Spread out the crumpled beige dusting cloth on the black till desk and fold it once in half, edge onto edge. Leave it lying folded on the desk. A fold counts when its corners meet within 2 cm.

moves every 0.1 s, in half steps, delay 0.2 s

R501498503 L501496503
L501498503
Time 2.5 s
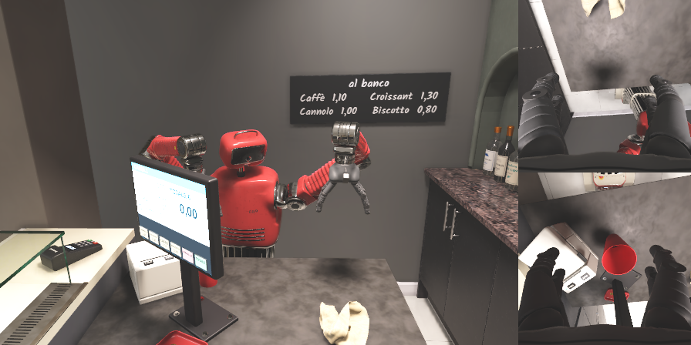C518 R441629545500600500598500482126t518426647i518574647m482574647r482426647e394590609 L560619529500600500402500518126t518574647i518426647m482426647r482574647e584598598

R499498502
Re497492501 L499500502e505492503
Re496484500 Le509486504
R501498503e495480502 Le511482505
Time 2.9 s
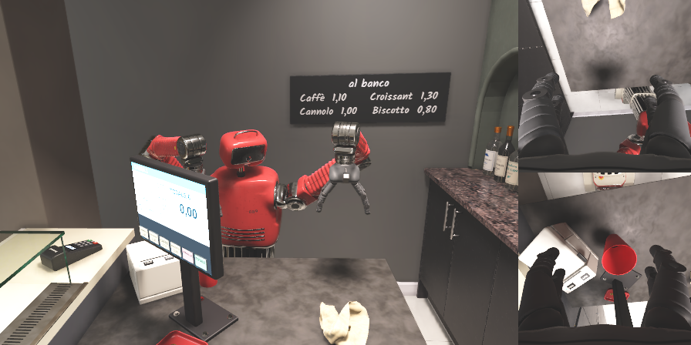C518 R441629545500600500598500482126t518426647i518574647m482574647r482426647e394590609 L560619529500600500402500518126t518574647i518426647m482426647r482574647e584598598

Re496480500 Le511484505
Re495478502 Le511480505
Re493474501 Le513478506
Re493470501 Le515474507
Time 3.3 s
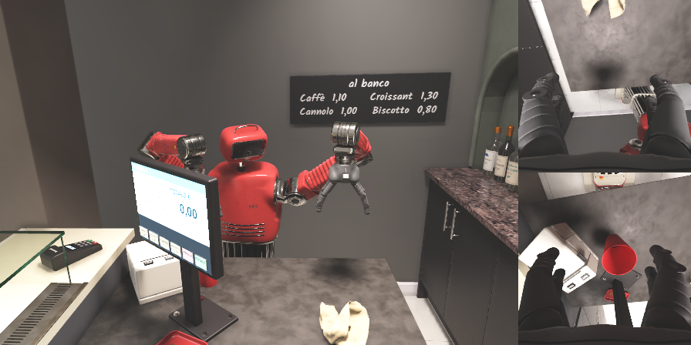C518 R441629545500600500598500482126t518426647i518574647m482574647r482426647e394586610 L559619530500600500402500518126t518574647i518426647m482426647r482574647e586595599

Re493470501 Le515472507
Re496470500 Le513472506
Re496470500 Le513472506
Re496470500 Le513470506
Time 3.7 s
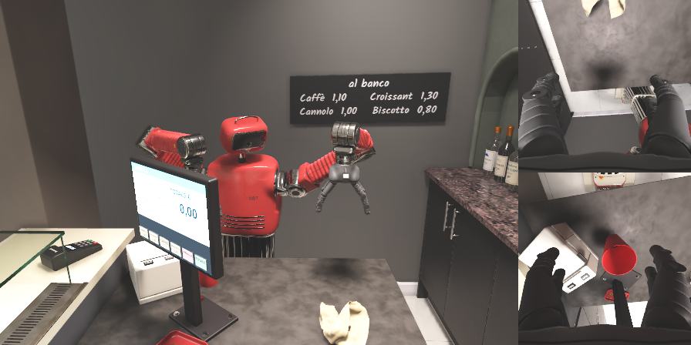C518 R441629545500600500598500482126t518426647i518574647m482574647r482426647e392580610 L560619530500600500402500518126t518574647i518426647m482426647r482574647e589589600

Re496470500 Le511472505
Re496470500 Le511472505
Re498472499 Le509472504
R501496503e498476499 L501496503e506476505
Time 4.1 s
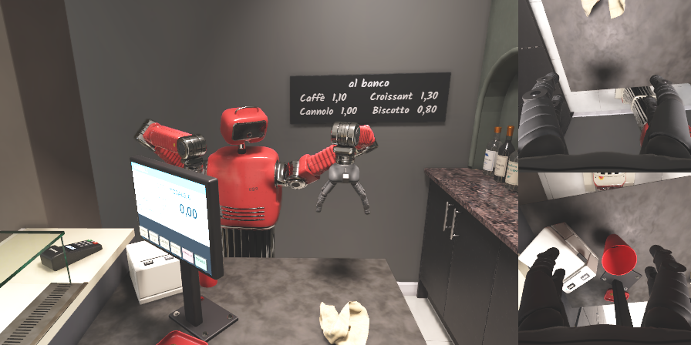C518 R441629545500600500598500482126t518426647i518574647m482574647r482426647e391573610 L559619529500600500402500518126t518574647i518426647m482426647r482574647e591583602

Re498478499 Le507480503
Re498480499 Le505482503
Re498484499 L501494503e504484502
Le504490502
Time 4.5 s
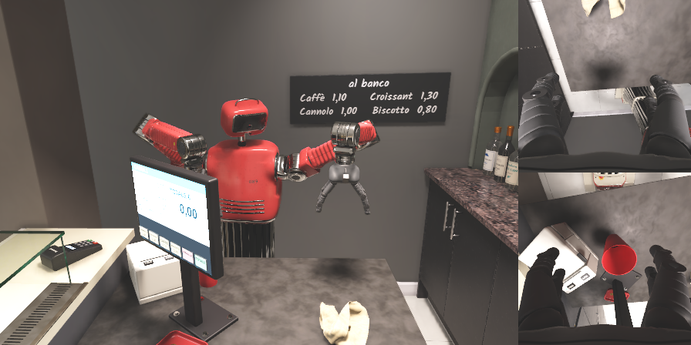C518 R441629545500600500598500482126t518426647i518574647m482574647r482426647e391568610 L560619529500600500402500518126t518574647i518426647m482426647r482574647e593578602

R499494502
hold
hold
hold
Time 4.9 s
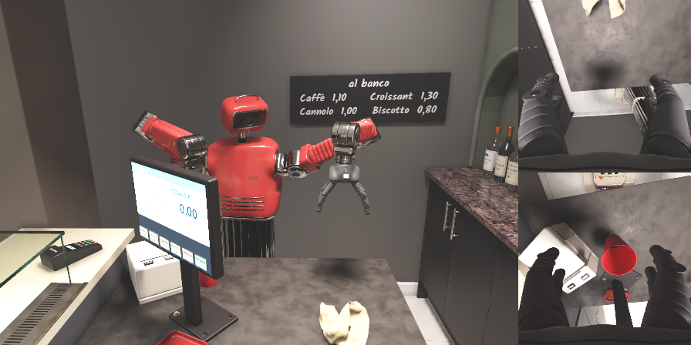C518 R441629545500600500598500482126t518426647i518574647m482574647r482426647e391565609 L560619530500600500402500518126t518574647i518426647m482426647r482574647e593575603

R501496503
hold
L500498500t500498500i500502500m500502500r500498500
L496508494500504500500t500495500i500505500m500505500r500495500
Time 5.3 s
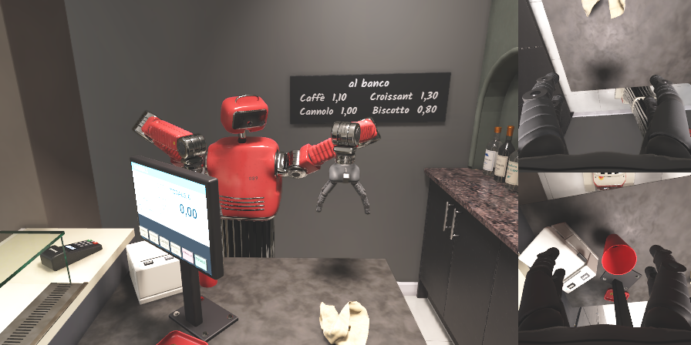C518 R441629545500600500598500482126t518426647i518574647m482574647r482426647e391565610 L560619530500600500402500518126t518574647i518426647m482426647r482574647e593575603

L493522486500508500500t500492500i500508500m500508500r500492500e501520483
L489544471500514500500t500490500i500510500m500510500r500490500
L487566457500520500500t500490500i500510500m500510500r500490500
L480580449498524499500t500492500i500511500m500511500r500489500e482544454
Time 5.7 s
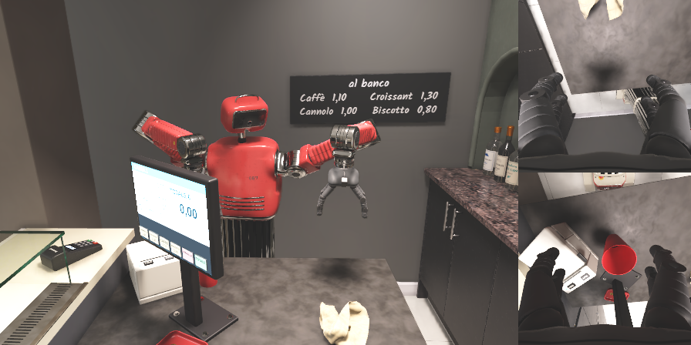C518 R441629545500600500598500482126t518426647i518574647m482574647r482426647e391565610 L559623527500600500402500522118t518567647i518433647m482433647r482567647e593577601

L478586443497526501500t500494500i500511500m500511500r500489500
L480588444499528502500t500495500i500511500m500511500r500489500
L480588444499528502500t500494500i500511500m500511500r500489500
L478590443498528499500t500493500i500511500m500511500r500489500
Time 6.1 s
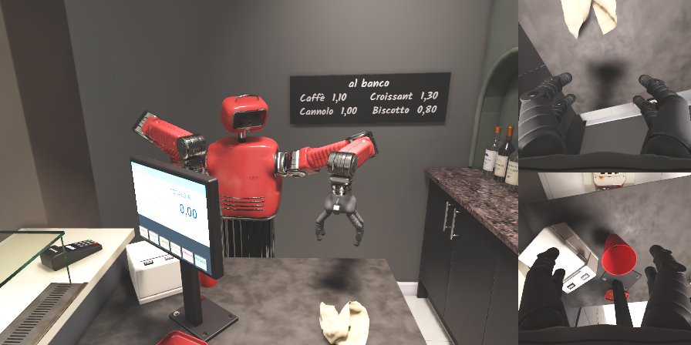C518 R441629545500600500598500482126t518426647i518574647m482574647r482426647e391565610 L555641515500600500408500539094t518557647i518446647m482446647r482554647e589585591

L479588442498526499500t500492500i500511500m500511500r500489500
L480582444497526501500t500492500i500512500m500512500r500488500
L481576451497524501500t500492500i500512500m500512500r500488500
L487552465497516501500t500492500i500512500m500512500r500488500
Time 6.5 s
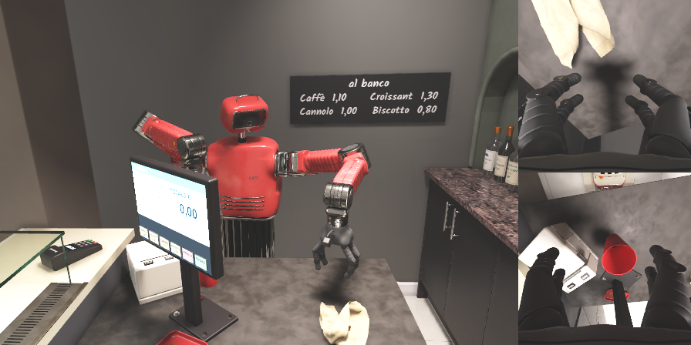C518 R441629545500600500598500482126t518426647i518574647m482574647r482426647e391565610 L550660503500600501418500557072t518548647i518459647m482459647r482541647e580594581

L491530481498510499500t500491500i500512500m500512500r500488500
L497512492t500490500i500511500m500511500r500489500
Lt500490500i500506500m500506500r500494500
Lt500489500i500504500m500504500r500496500
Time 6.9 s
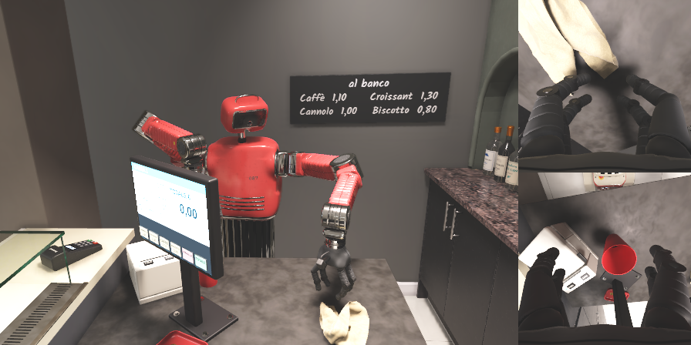C518 R441629545500600500598500482126t518426647i518574647m482574647r482426647e391565610 L547671496500600500424500565051t518539647i518472647m482472647r482528647e571602574

Lt500489500
Lt500496499i500507498m500507498r500493498
Lt500490496i500517494m500517494r500483494
L501494503t500499500i500500499m500500499r500500499
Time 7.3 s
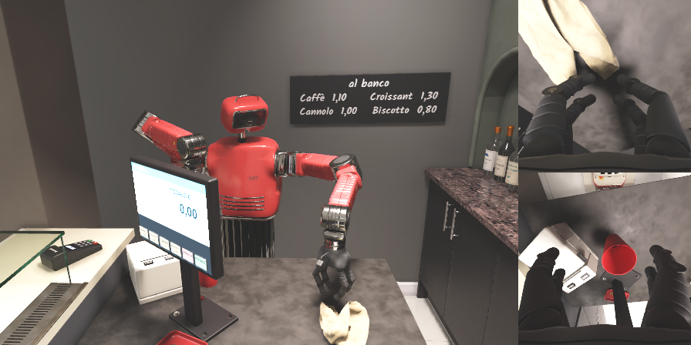C518 R441629545500600500598500482126t518426647i518574647m482574647r482426647e391565610 L547672496500600500425500566031t518525647i518479647m482479647r482521647e571603574

L501492503t500499501i500494502m500494502r500506502
hold
hold
hold
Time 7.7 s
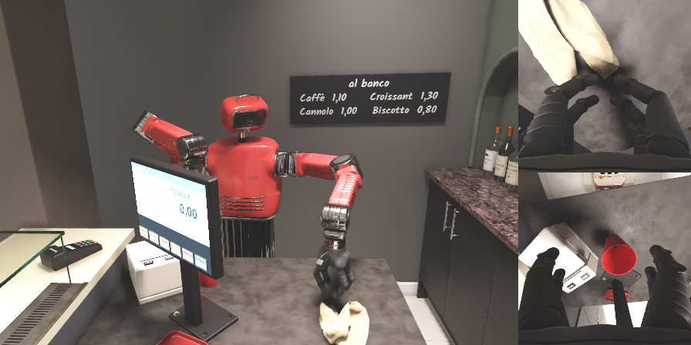C518 R441629545500600500598500482126t518426647i518574647m482574647r482426647e391565610 L547671496500600500425500566023t518521646i518482646m482482646r482518646e571603574

L501508503e496496498
L501520503500502500500e500506500
L498532504e500516496
L501544503e502522496
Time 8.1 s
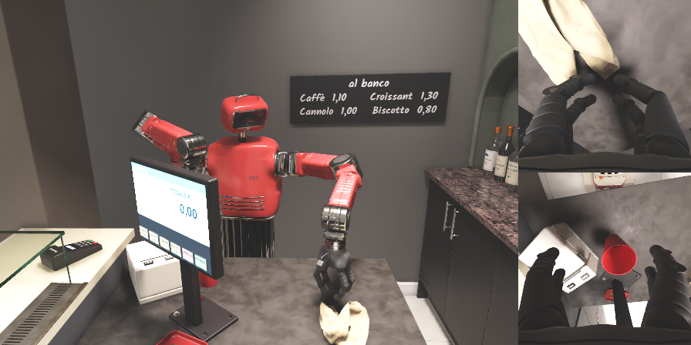C518 R441629545500600500598500482126t518426647i518574647m482574647r482426647e391565610 L548672496500600500425500566026t518521647i518479647m482479647r482521647e571602574

L502536501499500502500
L501528503
L501510503
L501502503
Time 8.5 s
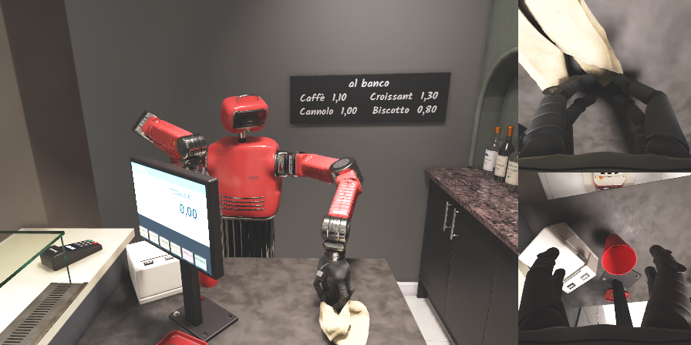C518 R441629545500600500598500482126t518426647i518574647m482574647r482426647e391565610 L548681496500600500425500566026t518521647i518479647m482479647r482521647e571606574

hold
hold
hold
L499500502
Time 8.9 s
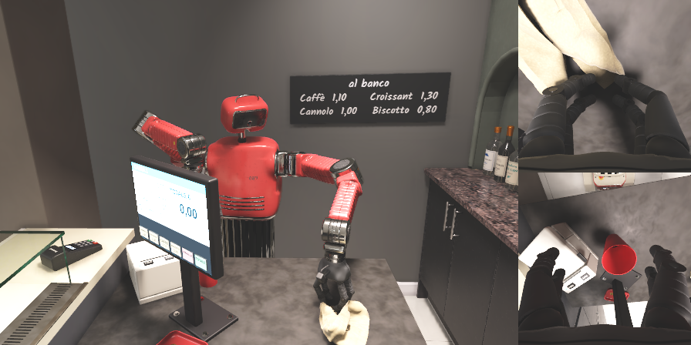C518 R441629545500600500598500482126t518426647i518574647m482574647r482426647e391565610 L548682496500600500425500566026t518521647i518479647m482479647r482521647e572607574

L499504502
L499506502
L501508503
L501508503
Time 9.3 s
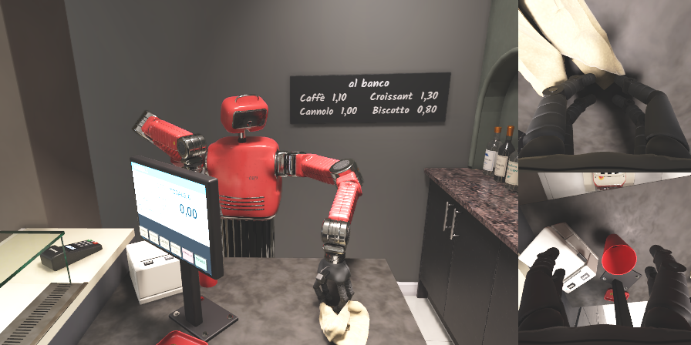C518 R441629545500600500598500482126t518426647i518574647m482574647r482426647e391565610 L548683496500600500425500566026t518521647i518479647m482479647r482521647e572607573

L502508501
L501496503
Li500499500
hold
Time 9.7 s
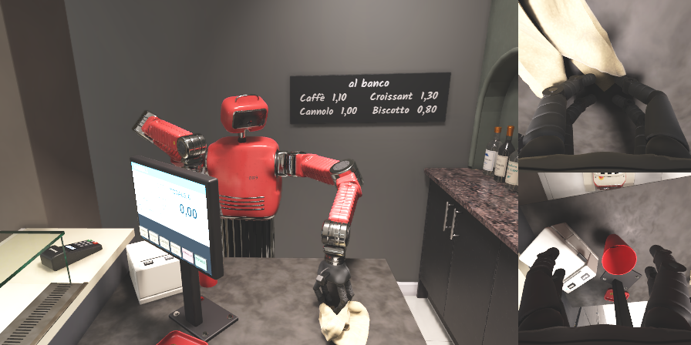C518 R441628545500600500598500482126t518426647i518574647m482574647r482426647e391565610 L548684496499600499425500566025t518521647i518480646m482479647r482521647e572608573

hold
hold
hold
Lt500497500i500502500m500503500r500497500
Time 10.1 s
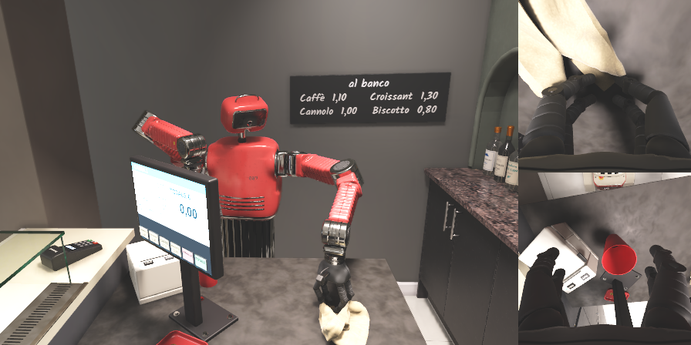C518 R441629545500600500598500482126t518426647i518574647m482574647r482426647e391565610 L548684496500600500425500566026t518521647i518479646m482479647r482521647e572608573

Lt500495500i500504500m500506500r500494500
Lt500495500
Lt500495500i500505500m500506500r500494500
Lt500495500i500504500m500506500r500494500
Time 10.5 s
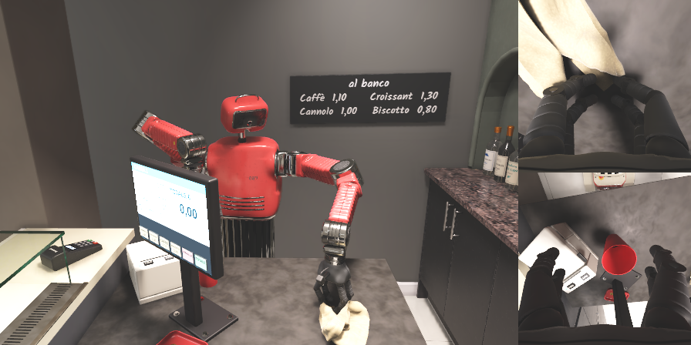C518 R441629545500600500598500482126t518426647i518574647m482574647r482426647e391565610 L548684496500600500425500566020t518518647i518481646m482483647r482517647e572608573

Lt500495500i500505500m500506500r500494500
Lt500495500i500505500m500506500r500494500
Lt500495500i500505500m500506500r500494500
Lt500495500i500505500m500506500r500494500
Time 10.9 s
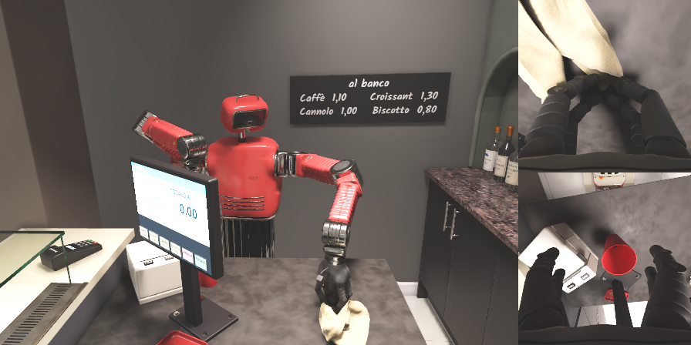C518 R441629545500600500598500482126t518426647i518574647m482574647r482426647e391565610 L548684496500600500425500566011t518512647i518485646m482489647r482512647e572608573

Lt500495500i500505500m500506500r500494500
Lt500495500i500505500m500507499r500493499
Lt500495500i500505500
Lt500495499i500506499
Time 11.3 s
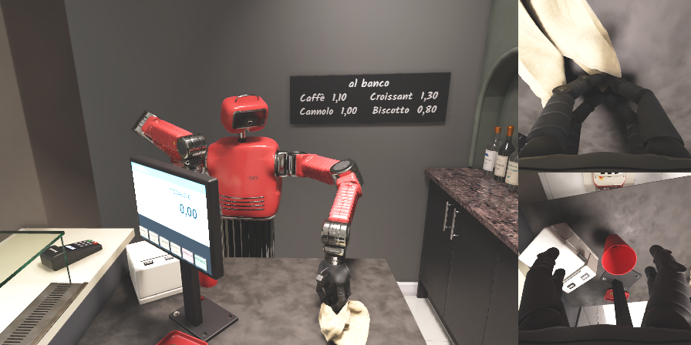C518 R441629545500600500598500482126t518426647i518574647m482574647r482426647e391565610 L548684496500600500425500566000t518506647i518491647m482493648r482507648e572608573

Lt500495499i500507499
Li500508499
Lt500495498i500507497m500509496r500491496
Lt500492496i500510495m500513494r500487494
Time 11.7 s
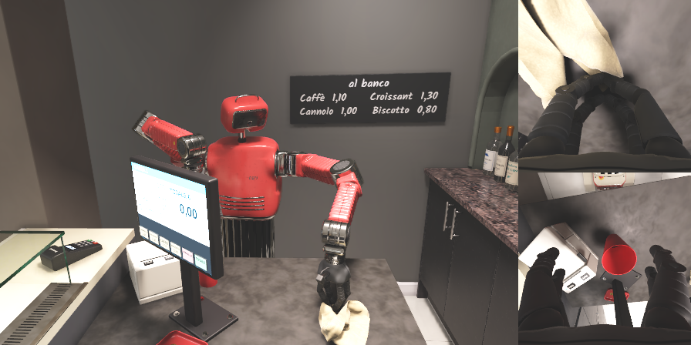C518 R441629545500600500598500482126t518426647i518574647m482574647r482426647e391565610 L548684496500600500425500566000t518504648i518493648m482494649r482506649e572608573

Li500510495
hold
Lm500512495
hold
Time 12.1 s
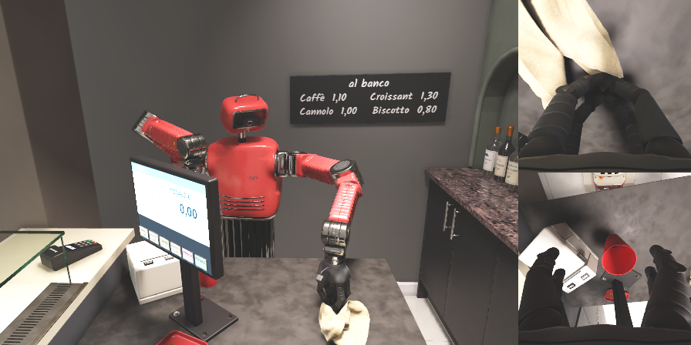C518 R441629545500600500598500482126t518426647i518574647m482574647r482426647e391565610 L548684496500600500425500566000t518503647i518493648m482494648r482506648e572608573

hold
L501488503
L500474504
L501454507
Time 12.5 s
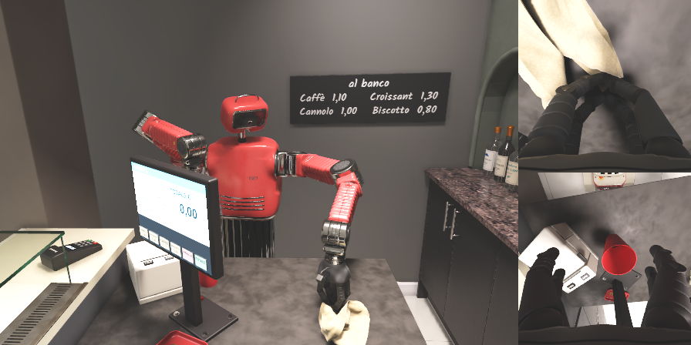C518 R441629545500600500598500482126t518426647i518574647m482574647r482426647e391565610 L548684496500600500425500566000t518503647i518493648m482494648r482506648e572608573

L501442512501500498500
L502448510
L501464507t500501499i500504498m500502498r500498498
L500482504
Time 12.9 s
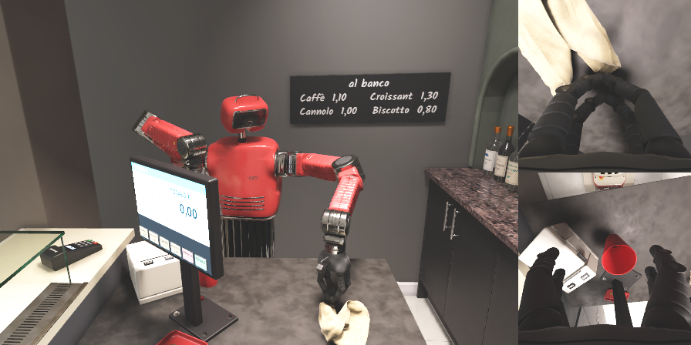C518 R441629545500600500598500482126t518426647i518574647m482574647r482426647e391565610 L548675498500600500425500566000t518503647i518492648m482494648r482506648e573604575

Lt500500499m500502498
Lt500496498i500507497m500506497r500494497
Lt500495498m500507497r500493497
Li500507497
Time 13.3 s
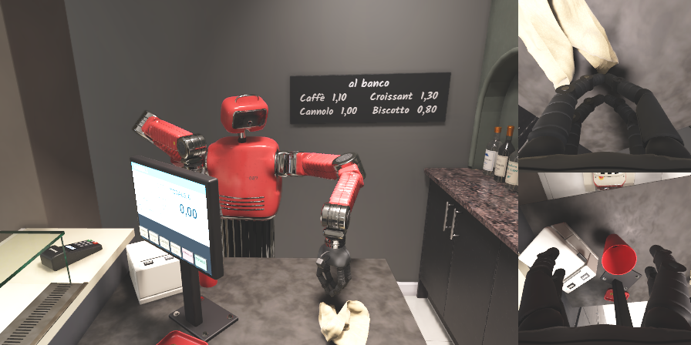C518 R441629545500600500598500482126t518426647i518574647m482574647r482426647e391565610 L548672498500600500425500566000t518506647i518493647m482494648r482507648e574602576

hold
hold
hold
Lt500496498m500506497
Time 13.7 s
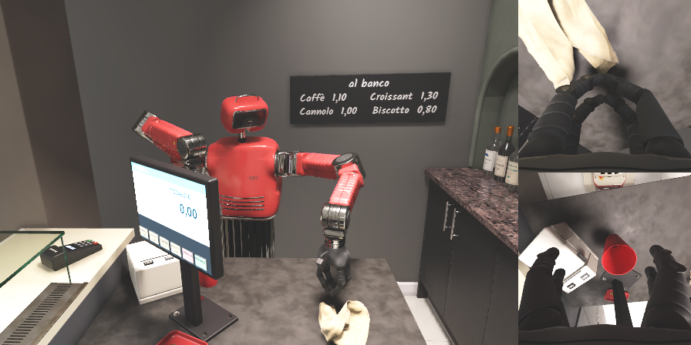C518 R441629545500600500598500482126t518426647i518574647m482574647r482426647e391565610 L548672498500600500425500566000t518505647i518493647m482494647r482506647e574602575

Lr500494497
hold
hold
hold
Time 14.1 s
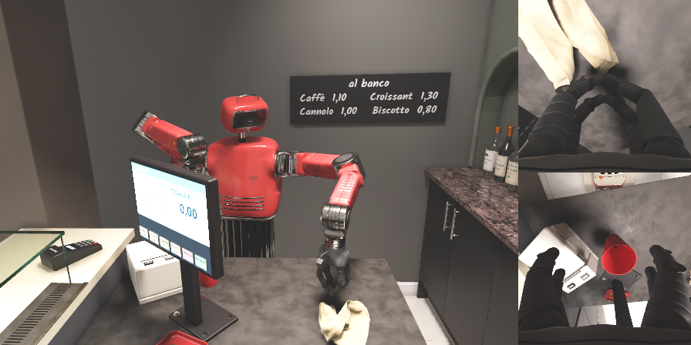C518 R441629545500600500598500482126t518426647i518574647m482574647r482426647e391565610 L548672498500600500425500566000t518505647i518493647m482494647r482506647e574602575

L499504497503500499500t500497498i500506497
L496514494506500496500t500502499i500500499m500499499r500500499
L494522493507500494500t500511500i500490500m500490500r500510500
L494524493505500494500t500516500i500484500m500484500r500516500
